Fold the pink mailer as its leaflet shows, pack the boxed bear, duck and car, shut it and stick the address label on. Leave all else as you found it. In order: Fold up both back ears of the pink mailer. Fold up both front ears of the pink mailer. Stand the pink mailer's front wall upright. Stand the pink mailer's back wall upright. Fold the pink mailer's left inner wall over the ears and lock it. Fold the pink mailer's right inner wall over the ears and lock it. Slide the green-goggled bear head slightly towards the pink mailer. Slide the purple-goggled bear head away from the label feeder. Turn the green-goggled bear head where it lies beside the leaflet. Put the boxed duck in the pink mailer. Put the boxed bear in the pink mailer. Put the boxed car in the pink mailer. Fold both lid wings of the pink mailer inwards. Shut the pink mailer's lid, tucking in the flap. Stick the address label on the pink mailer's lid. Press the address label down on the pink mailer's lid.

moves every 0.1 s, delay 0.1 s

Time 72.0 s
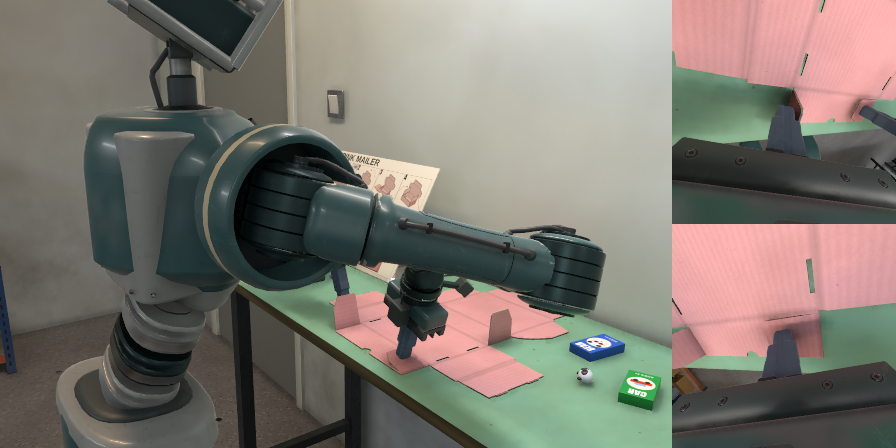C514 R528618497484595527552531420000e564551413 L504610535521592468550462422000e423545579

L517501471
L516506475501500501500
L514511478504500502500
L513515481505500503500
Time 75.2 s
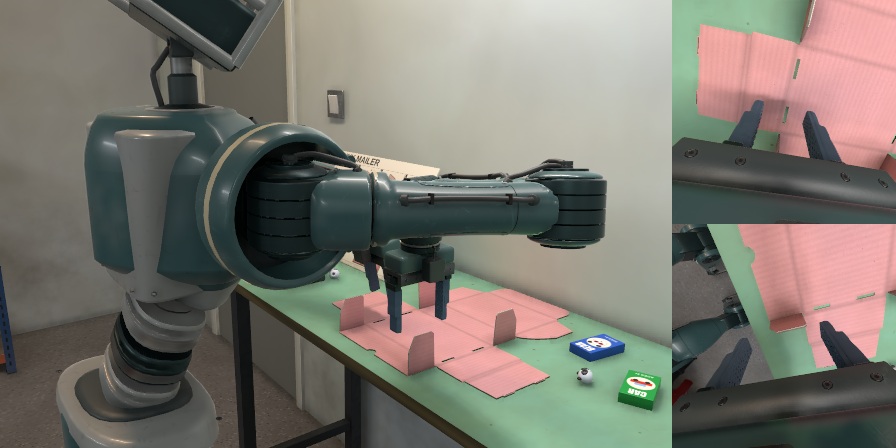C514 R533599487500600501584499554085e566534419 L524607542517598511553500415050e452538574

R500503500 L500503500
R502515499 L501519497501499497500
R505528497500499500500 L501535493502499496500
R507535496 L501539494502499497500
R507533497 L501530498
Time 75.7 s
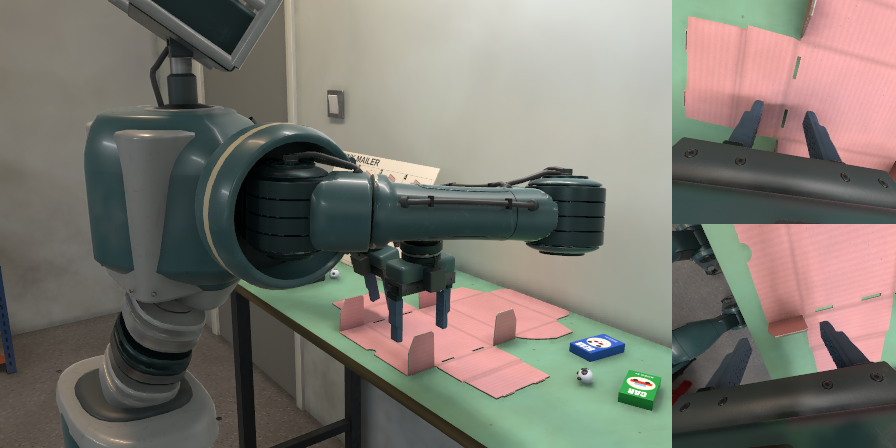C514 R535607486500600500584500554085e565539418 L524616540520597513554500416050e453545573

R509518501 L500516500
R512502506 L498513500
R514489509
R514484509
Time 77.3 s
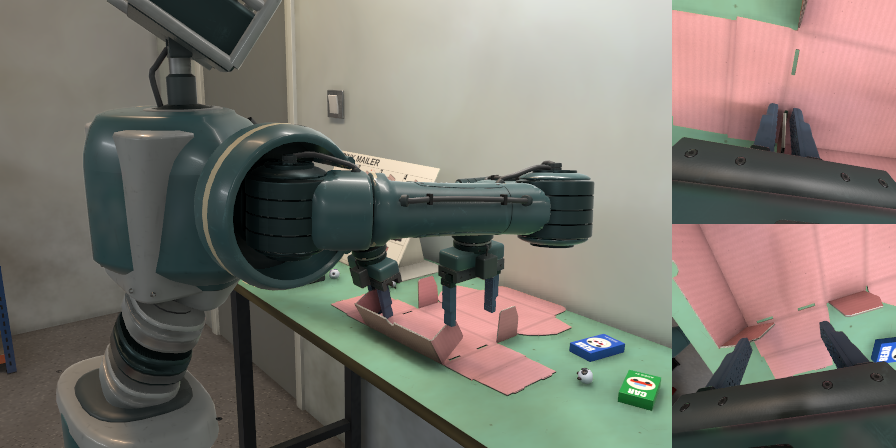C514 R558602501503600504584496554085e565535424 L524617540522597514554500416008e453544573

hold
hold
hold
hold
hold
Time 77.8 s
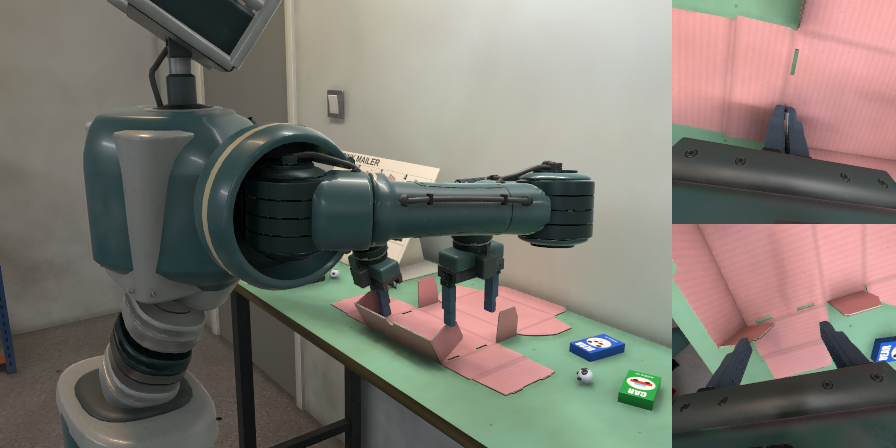C514 R558602501503600504584495554085e565535424 L525617540521597515555501417002e453544573

R501512499500497497500 L502499501499498500511
R500509502500494497500 L503499501499496500500
R502509503499495498500 L502500501499497499500
R505511502498498500487 L501501501
R507513502498499501500
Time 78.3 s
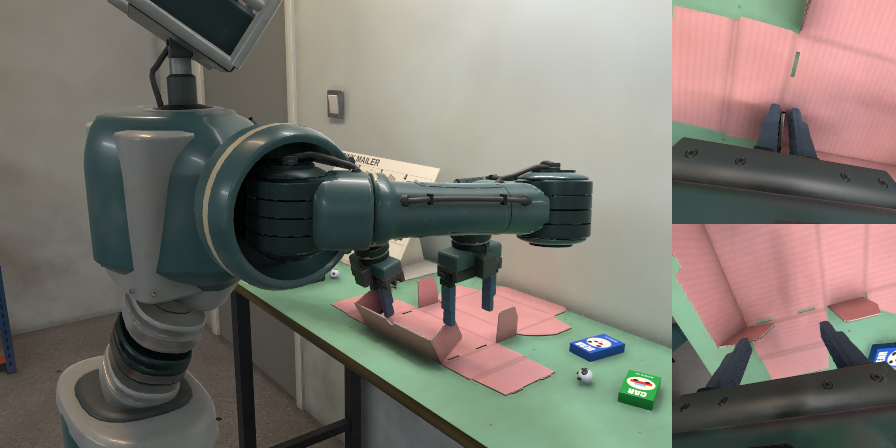C514 R558602502502600503581497558085e564536427 L525617540521597515558500419013e453544573

R507516503498499502477
R507517503498500502500
R506517502498500502485
R503513500
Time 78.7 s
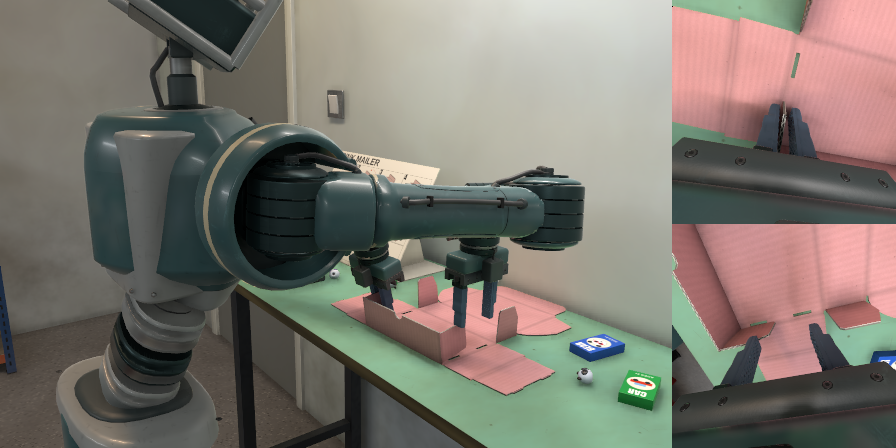C514 R560606504497600499581503559055e563538430 L525617540521597515558500419013e453544573

R501508499
R501507499499500499500
L500501500500500501487
hold
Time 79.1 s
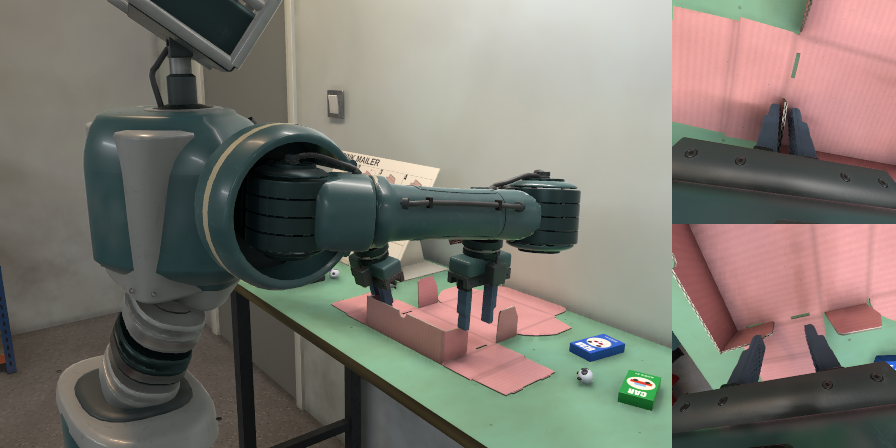C514 R561607504496600498581504559050e563539431 L525617540521597515558500419013e453544573

L501500500500500500500
hold
R500507499
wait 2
R505490502502500496500
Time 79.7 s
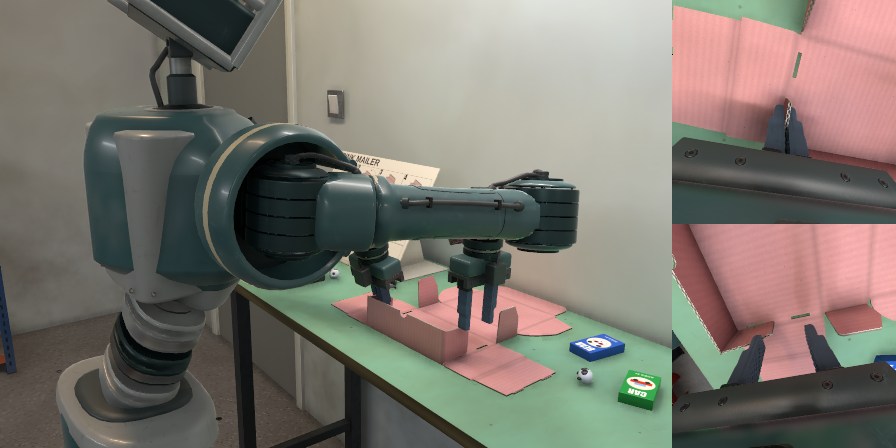C514 R561607504496600498581504559050e563539431 L525617540521597515558500419002e453544573

R512475507504500494535
R525475516
R534490522501500499500 L499501500
R535507522499500501500 L500505501
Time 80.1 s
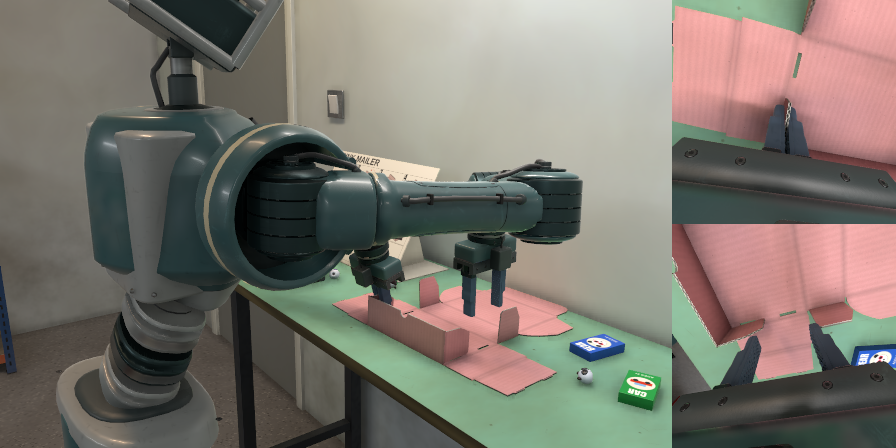C514 R568599509501600502581498559070e562536435 L525616540522596515558500419002e453544573

R530518519499500501500 L499509501
R518532511e490515525 L499512500
R506540504 L499515500
R496529497
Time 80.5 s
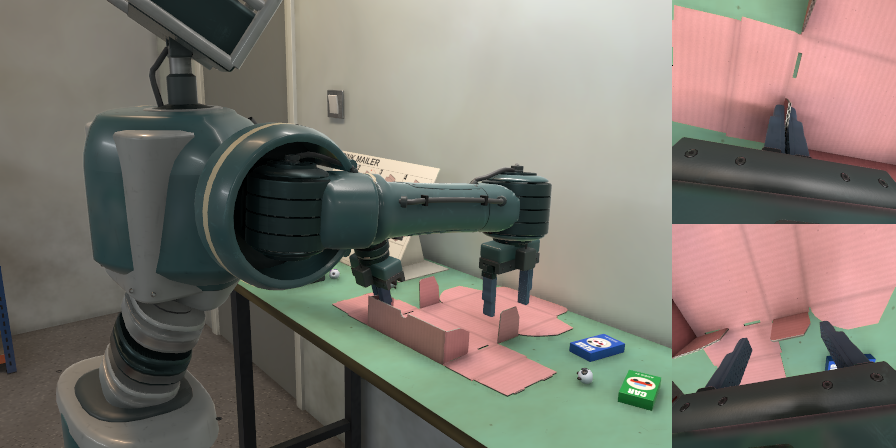C514 R578608515500600500581500559085e558541444 L525617540521597515558500419002e453545573

R491507494500500500500
R489490493498500502500
R488483492496500505500
R486482491495500507500
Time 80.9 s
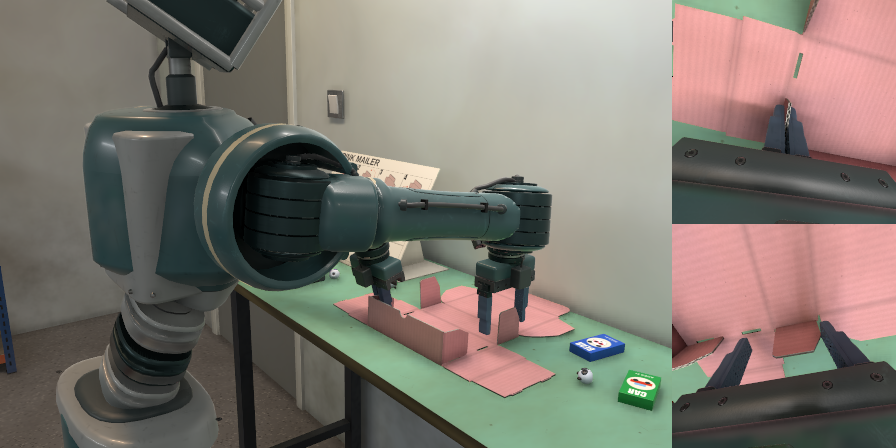C514 R574610513498600499581502559085e559541441 L526617540521597514557500418002e453545573

R484485490495500508500
R482489489495500508500
R481491488496500507500
R481496487e505496487
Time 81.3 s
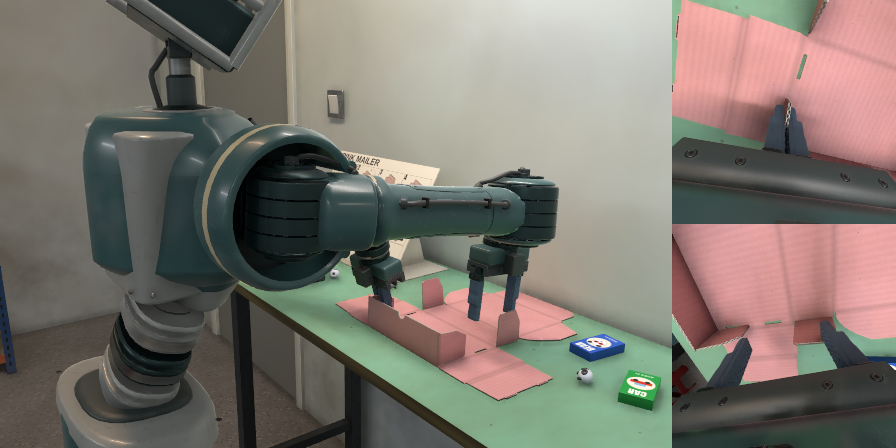C514 R567604507488599492580514558085e561539438 L526617540521597514558500418002e453545573

R482501487e506495484
R482507488501500498500
R484511490503500494500
R490510494506500491500
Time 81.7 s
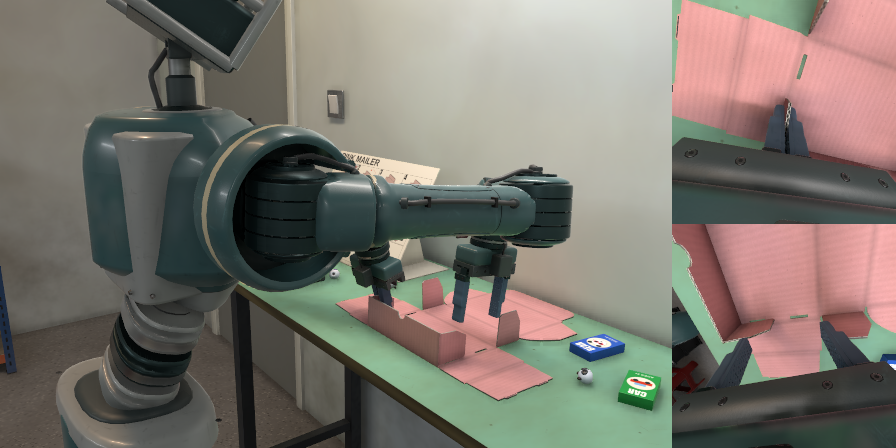C514 R559605502489599492580514558085e563538431 L526617540521597515558500418002e453545573

R496510498507500490500
R500507500505500493500
R500508501501500498488
hold
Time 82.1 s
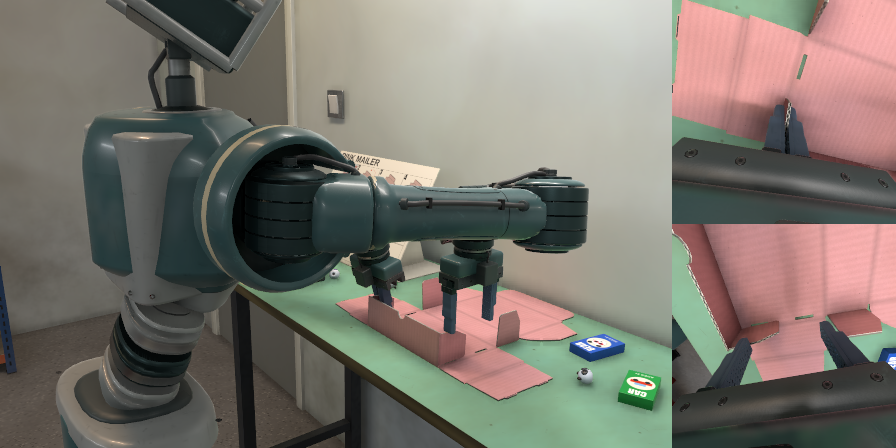C514 R557606500500600501581500559085e564537426 L526617540521597515558500418002e454545573

hold
R503508502
hold
hold
L499514501500500500510
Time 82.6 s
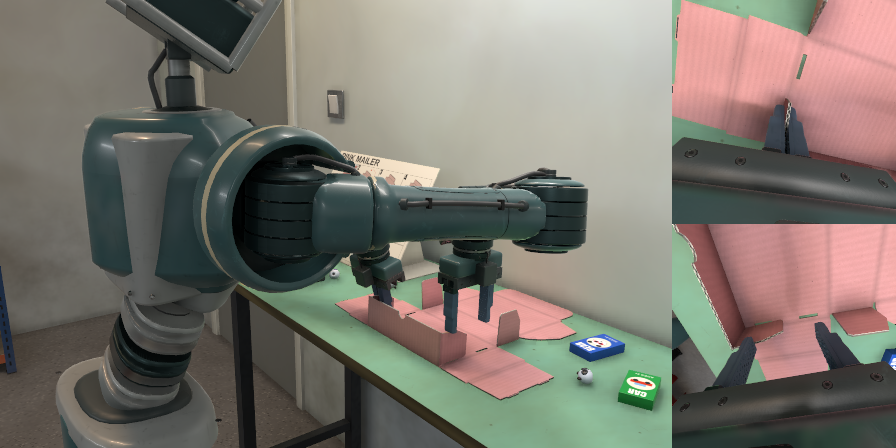C514 R556606500498600499581502559073e564538427 L526617540521597515558500419002e454545573

L499514501500500500508
L500512501
L501505500501500499490
L501505500
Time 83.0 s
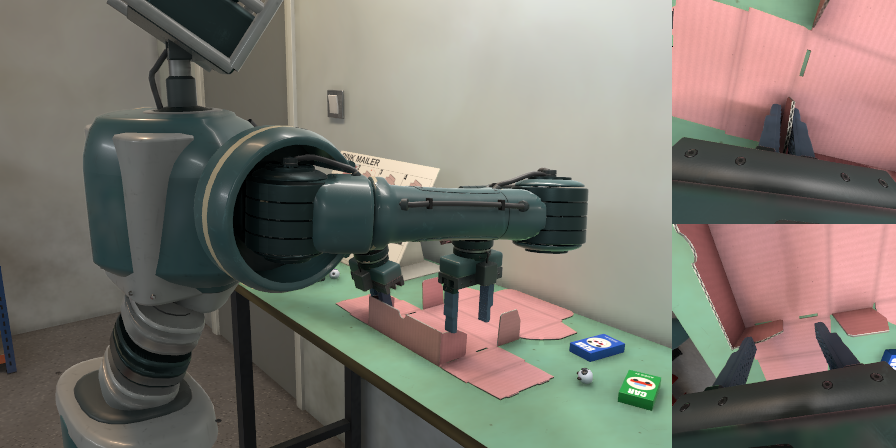C514 R557606500498600499581502559073e564538427 L525619540521597515558500419003e453546573

hold
hold
R504505501502501498500
R512492502503503496500
R523479506503505495512
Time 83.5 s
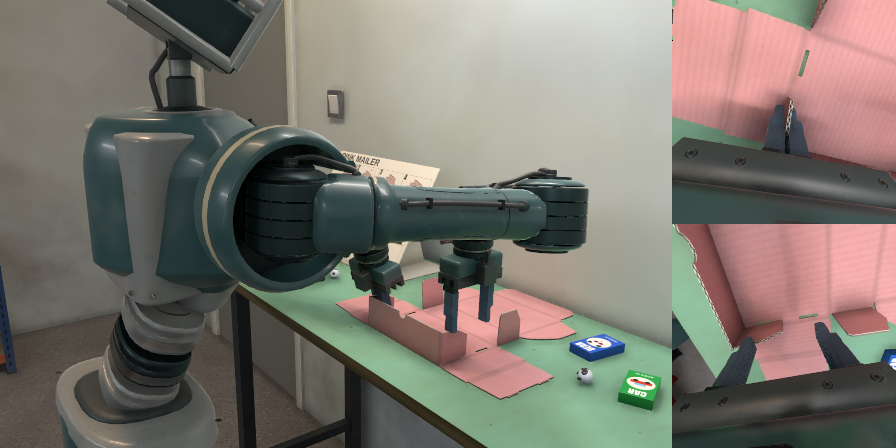C514 R557606500499600500581501558073e564537426 L525619540521597515558500419002e454546573

R534479513502504497500 L500508501
R539492519500502500500 L500511501
R539507521498500502500 L500514501
R534519519498500502500 L500517501
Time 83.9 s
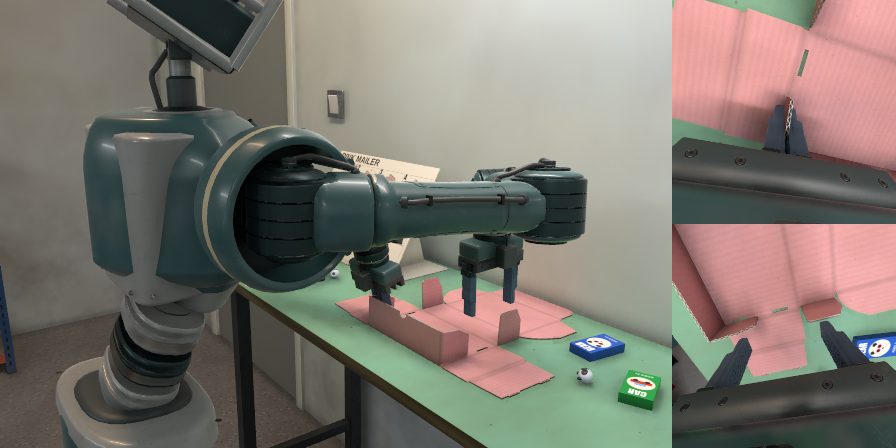C514 R571599506502600502584498554085e563536433 L525619540521597515558500419002e453546573

R522534512e491516522
R509543504e494518511
R497530498
R490508495500500501500
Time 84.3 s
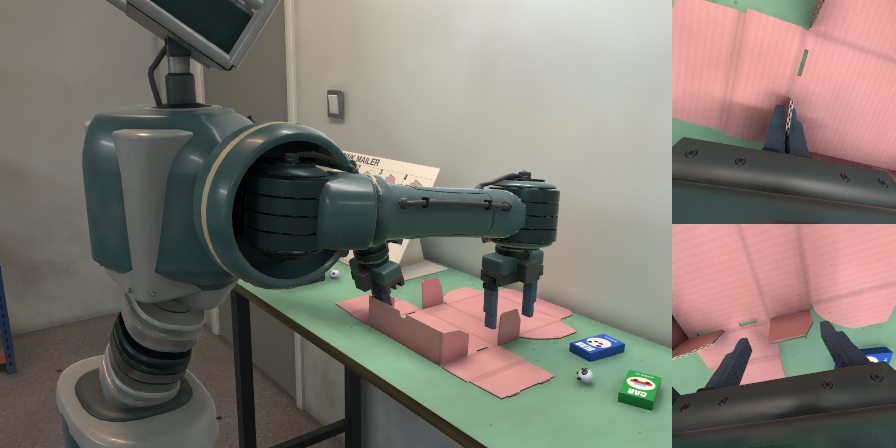C514 R578612510500600500584500554085e560542438 L525619540521597515558500418002e454546572

R489489494499500503500
R487483493497500505500
R485482492495499507500
R485485492495499508500
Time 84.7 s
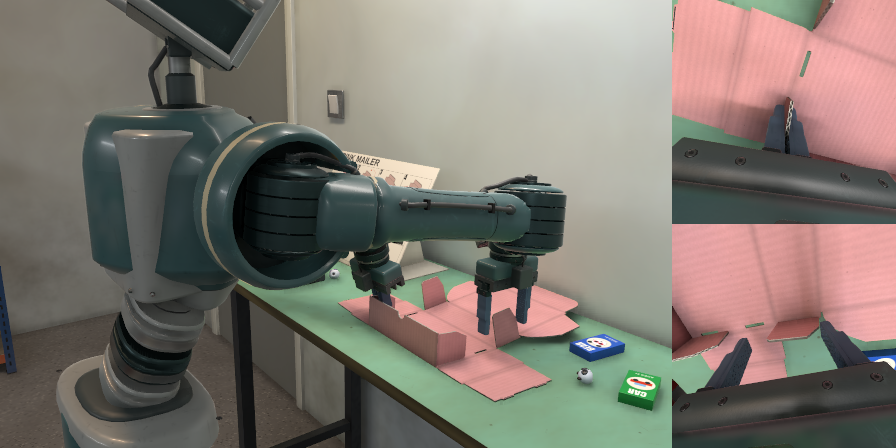C514 R573608507496600498584504554086e562540435 L526619540521597515557500418002e454546572

R490493494496500506500
hold
hold
hold
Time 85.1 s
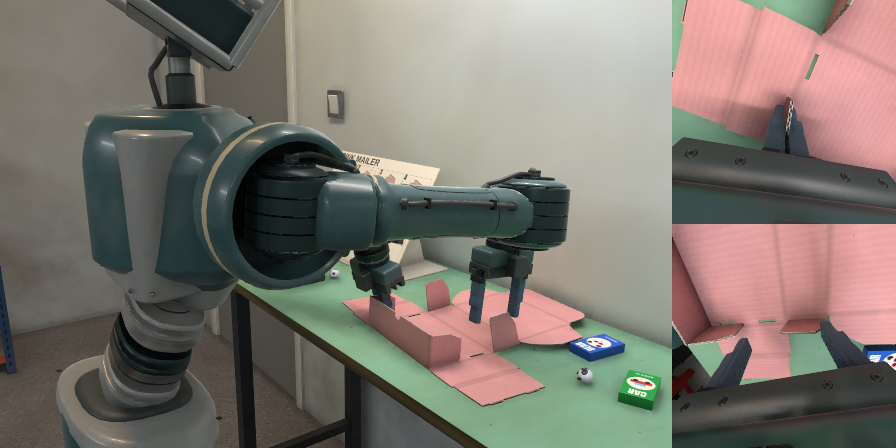C514 R569604505490599494583512554085e562539435 L526619540521597515557500418002e454546572

R502491502
R500481502501500500500
R484480499506504499500e507487480
R465488495511507498460 Le500506499
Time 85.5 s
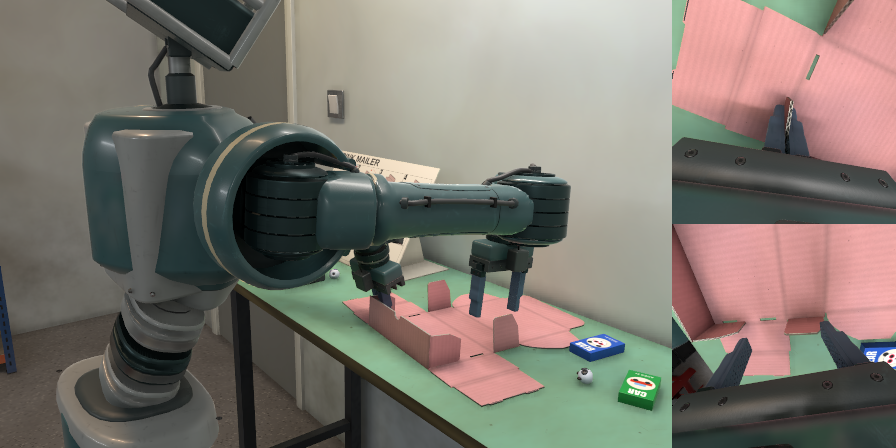C514 R568599505491599495584510554085e563536432 L526619540521597515557500418002e454546572

R451492496515508499460
R446494502516506501460
R443500507516504504463
R442504513516502507500
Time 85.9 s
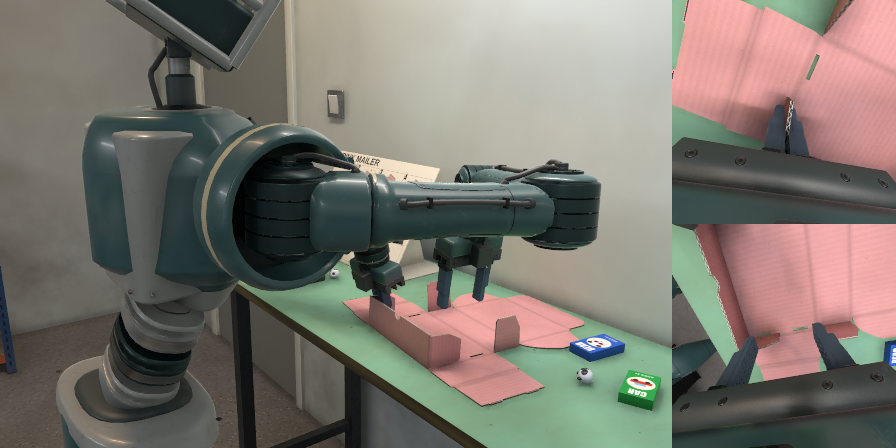C514 R547596503491598517589500546059e566536419 L526619540521597515558500418002e454546572

R451516517513500507500
R463531520509499505500
R477536517
R489531513501500501484
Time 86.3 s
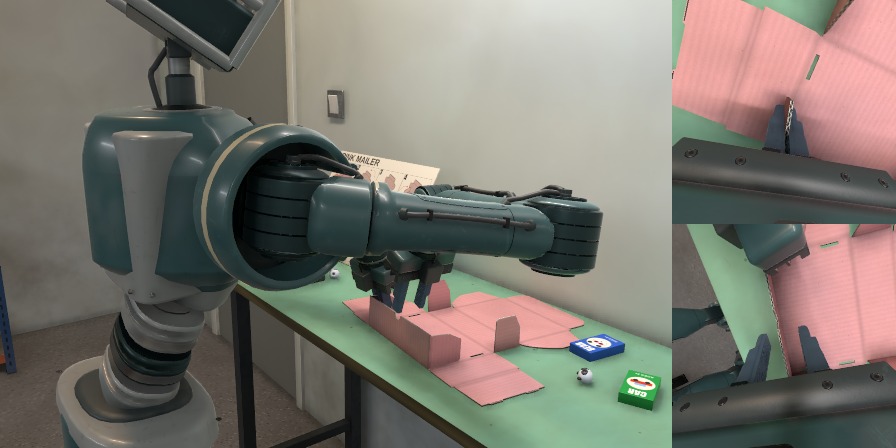C514 R527604509483593533589499546036e564546422 L526619540521597515558500418002e454546572

R497526510
R498524509500500500473
R499517506
hold
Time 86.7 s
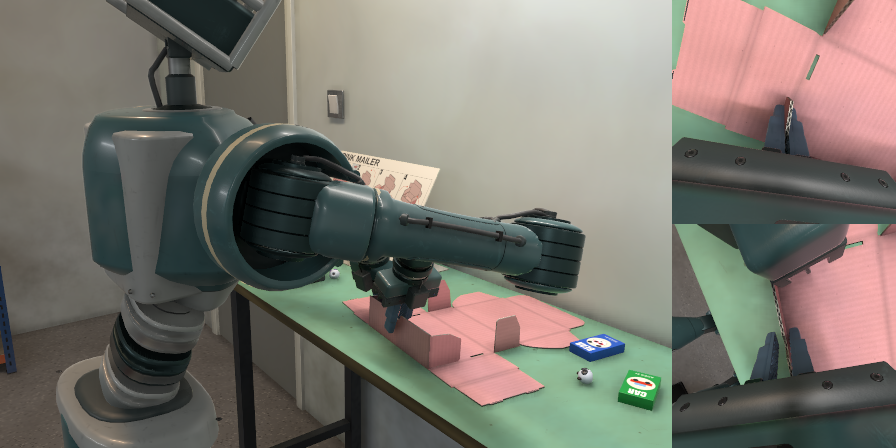C514 R525614513484593534589499546006e562551425 L526619540521596515557500418002e454545572

hold
hold
hold
L499508501499499501520
